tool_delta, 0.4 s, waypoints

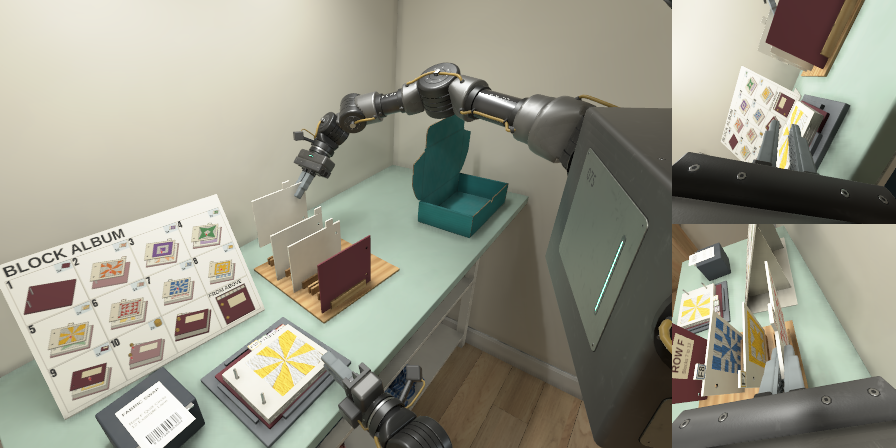R -129 428 934, -52 70 -49, -68 0 73, 4. L -38 557 462, -63 0 77, 13 99 11, 14. Base. Camera 620, -2 50 87, 100 5 0

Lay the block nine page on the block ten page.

R567481430501500499496 L512459498498515483500 B500500500
